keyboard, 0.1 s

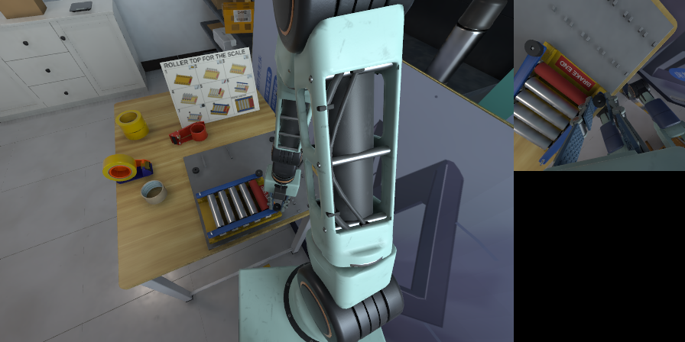R 71 653 339, -1 100 1, 98 1 -20, 26. Camera 735, 0 80 60, 100 0 0

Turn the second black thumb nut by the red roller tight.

> e13 x26
